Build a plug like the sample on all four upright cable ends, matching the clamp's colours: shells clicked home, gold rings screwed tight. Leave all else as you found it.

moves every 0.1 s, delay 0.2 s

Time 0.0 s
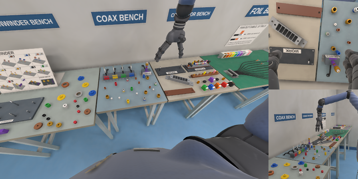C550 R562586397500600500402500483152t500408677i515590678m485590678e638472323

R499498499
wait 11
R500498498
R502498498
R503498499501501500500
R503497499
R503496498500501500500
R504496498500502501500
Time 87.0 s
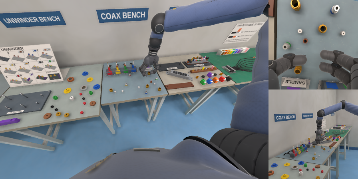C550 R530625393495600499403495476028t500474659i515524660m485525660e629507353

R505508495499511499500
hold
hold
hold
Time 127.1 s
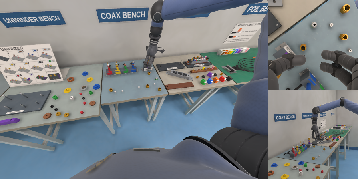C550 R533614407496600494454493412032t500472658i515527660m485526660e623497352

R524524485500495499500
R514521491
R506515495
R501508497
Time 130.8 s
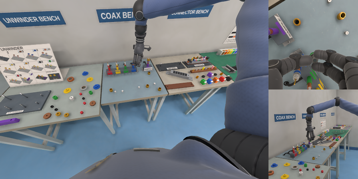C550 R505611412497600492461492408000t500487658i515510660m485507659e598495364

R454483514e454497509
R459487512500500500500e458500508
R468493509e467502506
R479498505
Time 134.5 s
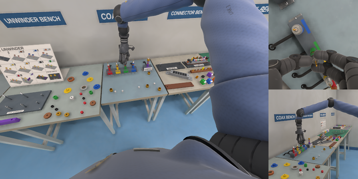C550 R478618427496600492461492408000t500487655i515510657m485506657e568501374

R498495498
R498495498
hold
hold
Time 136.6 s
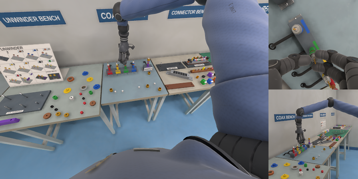C550 R478616425497600492462491408004t500484659i515513660m485508659e570500372

R499469482501500500500t500496500
R499471465502500499500
R498485452e516488492
R497503446501500499500e515497496
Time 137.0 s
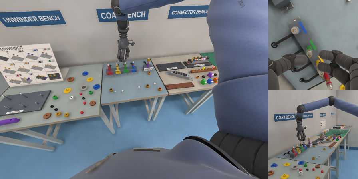C550 R478606420497600493461492408024t500476659i515522660m485521660e571495370

R496516446501500499500
R497522447501500499500
R497525448501500499500
R498526449501500499500e503512505
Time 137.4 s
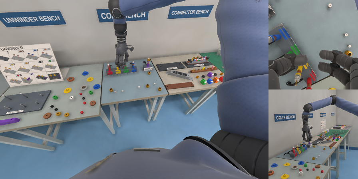C550 R477608399498600496461496408024t500476659i515523660m485522660e578492368

R497528450501500499500e499512506
R497529451501500500500e496514507
R497529455501500500500
R498527461501499499500
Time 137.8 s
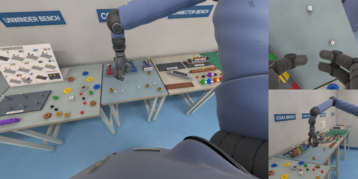C550 R476620379499600499461499408024t500476659i515523660m485522660e579496370

R499522472
R499515482500500500500
R499507491
R499501496
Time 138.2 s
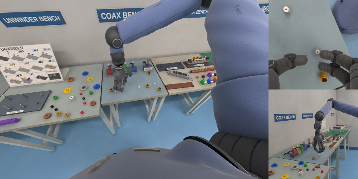C550 R476631364500600500462500408024t500476659i515523660m485522660e575502373

hold
R499499499
R499500499t500505500i500495500m500496500
R500506499t500506500m500495500
R500513499i500495500m500495500
R499517499t500504500i500494500m500495500e497511504
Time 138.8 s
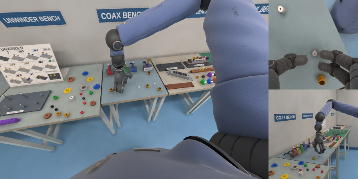C550 R475633363500600500461500408022t500477659i515522660m485522660e574504374

R499516499i500495500m500495500
R499512499t500503500i500494500m500495500
R500508499t500503500i500494500m500495500
Rt500504500i500494500m500495500
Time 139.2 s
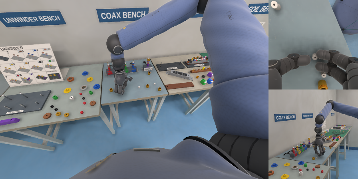C550 R475639363500600500462500408010t500483659i515515661m485515660e573507375

Rt500504500i500495500m500495500
R499499499t500504500m500496500
Rt500500499i500499499m500499499
hold
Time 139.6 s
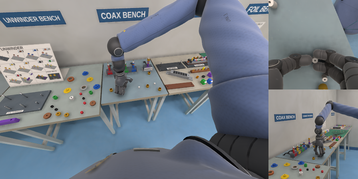C550 R476641363500600500462500408000t500487659i515508661m485510660e573509376

Rt500502499i500497499m500498499
Rt500503499i500497499
hold
R499498500
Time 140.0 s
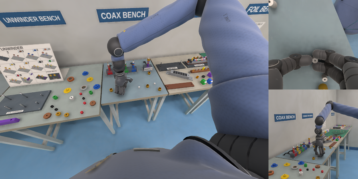C550 R476641363500600500462500408000t500487659i515508660m485509660e573509376

R496490503
R492480509
R485471519
R478467529499500500500e491483495
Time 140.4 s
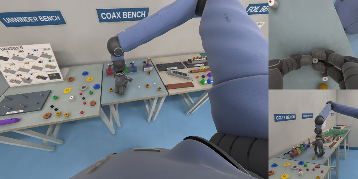C550 R475640364500600500462500408000t500488659i515507660m485509660e572508375

R473467535498500500500e485484496
R472469537e482487497
R472472537499500501500e480490498
R471474538
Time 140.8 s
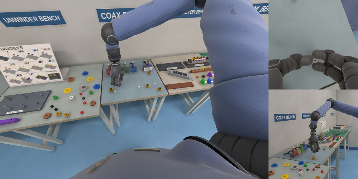C550 R467627375500600498461498408000t500488659i515507660m485509660e568501373

R471474539500500501500
R470475539499500500500
R470476539e466494497
R470478539500500501500e464495497
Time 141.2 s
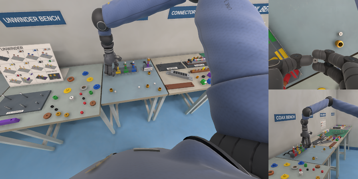C550 R456617391499600496462496408000t500488659i515507660m485509660e559497372

R472481537500500501500e465498497
R475485533500500501500e466500497
R481492525
R487497516
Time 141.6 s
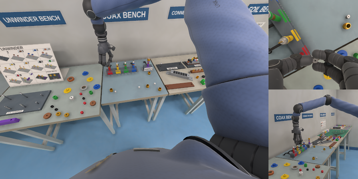C550 R444608408498600494462494408000t500488659i515507660m485509660e544495371

R494499507
hold
hold
hold
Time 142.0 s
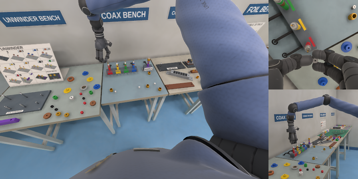C550 R438606416498600494462493408000t500488659i515506660m485509660e536495370

hold
R501500500
R503501501
R504501502
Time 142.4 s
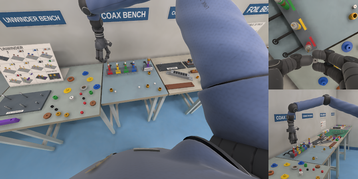C550 R438606416497600494462494408000t500488659i515507660m485509660e536495370

R504501502
R504501502
R504501502
R503501502
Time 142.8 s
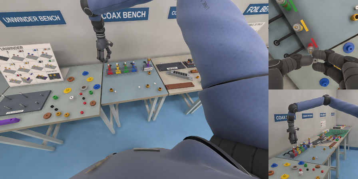C550 R440607417497600494462494408000t500488659i515506660m485509660e537496370

R503502502
R502503501
R501504500
R499504499
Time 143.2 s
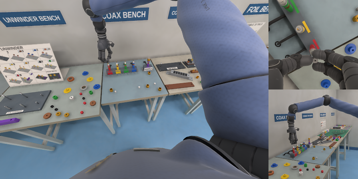C550 R442608418497600494462494408000t500488659i515506660m485509660e538496371

R499505499
R499504499
R499505499
R499505499
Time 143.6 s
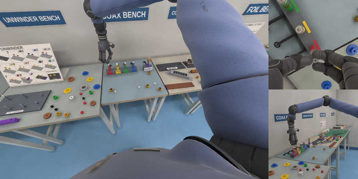C550 R442610419497600494462494408000t500488659i515506660m485509660e539498371

R499505499
R499505499
R499505498
R499504498
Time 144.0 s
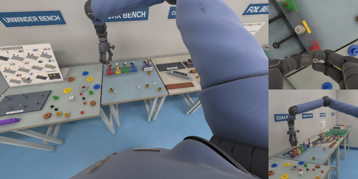C550 R442613419497600494462494408000t500488658i515506660m485508660e539499372

R499502499
R499498499
hold
hold
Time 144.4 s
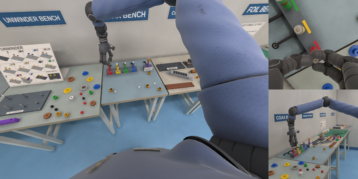C550 R442614419497600494462494408000t500488658i515506659m485508660e539500373

hold
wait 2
Rt500501500i500500499
Rt500496500i500506500m500505500
Rt500491500i500513501m500511500
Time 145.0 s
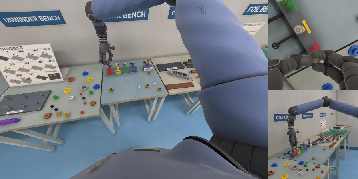C550 R442614419497600494462494408000t500488658i515506660m485508660e539500372

Rt500489501i500515501m500514500
Rt500492500i500513500
Ri500507500
Rt500498500i500503500
